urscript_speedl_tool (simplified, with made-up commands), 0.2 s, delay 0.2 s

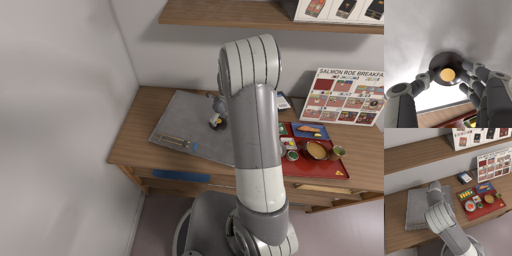R 155 714 562, 0 100 0, 64 0 77, 60, tips 0 -43 175, 30 41 178, 0 40 178, -30 41 178. Base. Camera 766, 0 82 57, 100 0 0

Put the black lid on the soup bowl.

speedl(in_tool([0.000, 0.000, 0.004, 0.00, 0.00, 0.00]), a=5)
rq_move(155)
set_thumb([0.000, 0.000, 0.000])
set_index([0.000, 0.000, 0.000])
set_middle([0.000, 0.000, 0.000])
set_ring([0.000, 0.000, 0.000])
set_base([0.000, 0.000, 0.00])
